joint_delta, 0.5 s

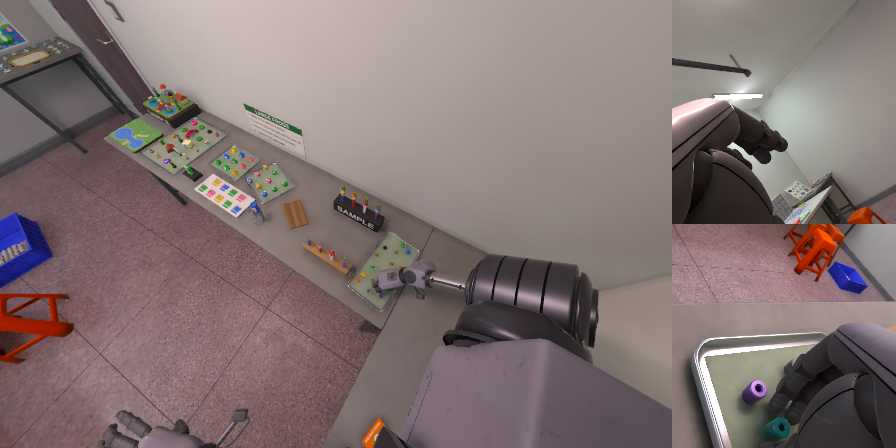R joints -39 28 93 70 -28 -67, 156 -364 19, 0 0 -100, 82 57 0, 22, tips 15 28 124, 22 65 125, 5 65 125, -11 40 66, -27 38 60. L joints -26 8 136 136 31 -134, 443 257 384, 75 26 -61, -59 -17 -79, 96, tips 15 12 123, 26 -105 124, 5 -106 125, -16 -106 122, -40 -102 103. Torso joints 666. Base. Camera 197 -56 983, 28 -42 -87, -83 -55 0

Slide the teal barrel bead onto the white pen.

R499500501498500502487t500507500i500494500m500491500r500499500l500500500 B500500500
